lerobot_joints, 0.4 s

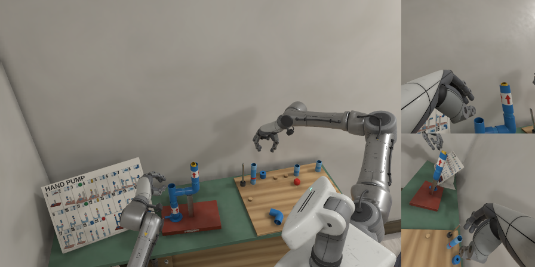R joints 80 85 -86 93 111 -41 -15, 687 -465 263, 1 1 -100, 84 53 1, 39, tips 14 23 134, 26 78 135, 7 78 135, -11 43 71. L joints 47 38 -41 98 49 -21 42, 764 30 299, 25 -76 -59, -76 23 -61, 12, tips 16 -37 134, 26 -64 135, 6 -65 135, -11 -44 71. Torso joints 720. Base. Camera -209 504 1300, 67 -46 -58, -60 -80 -6
{"right_j1.pos": 80.3, "right_j2.pos": 85.1, "right_j3.pos": -86.3, "right_j4.pos": 92.5, "right_j5.pos": 111.3, "right_j6.pos": -40.7, "right_j7.pos": -15.2, "right_grip.pos": 37, "right_thumb_x.pos": 14.1, "right_thumb_y.pos": 23.3, "right_thumb_z.pos": 134.0, "right_index_x.pos": 25.8, "right_index_y.pos": 77.9, "right_index_z.pos": 135.2, "right_middle_x.pos": 7.2, "right_middle_y.pos": 78.4, "right_middle_z.pos": 134.9, "right_ring_x.pos": -11.0, "right_ring_y.pos": 43.5, "right_ring_z.pos": 71.1, "left_j1.pos": 46.7, "left_j2.pos": 38.4, "left_j3.pos": -41.2, "left_j4.pos": 97.9, "left_j5.pos": 49.5, "left_j6.pos": -20.8, "left_j7.pos": 42.2, "left_grip.pos": 11, "left_thumb_x.pos": 16.3, "left_thumb_y.pos": -36.6, "left_thumb_z.pos": 134.1, "left_index_x.pos": 25.5, "left_index_y.pos": -64.4, "left_index_z.pos": 135.5, "left_middle_x.pos": 6.4, "left_middle_y.pos": -65.0, "left_middle_z.pos": 135.2, "left_ring_x.pos": -10.7, "left_ring_y.pos": -43.7, "left_ring_z.pos": 71.0, "t1.pos": 720.5, "forward.pos": 0.0, "left.pos": 0.0, "turn_left.pos": 0.0}

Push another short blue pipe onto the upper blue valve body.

{"right_j1.pos": 72.1, "right_j2.pos": 86.9, "right_j3.pos": -85.4, "right_j4.pos": 85.4, "right_j5.pos": 114.8, "right_j6.pos": -37.2, "right_j7.pos": -20.5, "right_grip.pos": 37, "right_thumb_x.pos": 13.7, "right_thumb_y.pos": 23.2, "right_thumb_z.pos": 133.9, "right_index_x.pos": 25.8, "right_index_y.pos": 77.9, "right_index_z.pos": 135.2, "right_middle_x.pos": 7.2, "right_middle_y.pos": 78.4, "right_middle_z.pos": 134.9, "right_ring_x.pos": -11.0, "right_ring_y.pos": 43.4, "right_ring_z.pos": 71.1, "left_j1.pos": 46.7, "left_j2.pos": 38.4, "left_j3.pos": -41.3, "left_j4.pos": 97.8, "left_j5.pos": 49.6, "left_j6.pos": -20.8, "left_j7.pos": 42.2, "left_grip.pos": 12, "left_thumb_x.pos": 16.1, "left_thumb_y.pos": -36.4, "left_thumb_z.pos": 134.1, "left_index_x.pos": 25.5, "left_index_y.pos": -64.5, "left_index_z.pos": 135.5, "left_middle_x.pos": 6.4, "left_middle_y.pos": -65.1, "left_middle_z.pos": 135.3, "left_ring_x.pos": -10.7, "left_ring_y.pos": -43.6, "left_ring_z.pos": 70.3, "t1.pos": 720.5, "forward.pos": 0.0, "left.pos": 0.0, "turn_left.pos": 0.0}
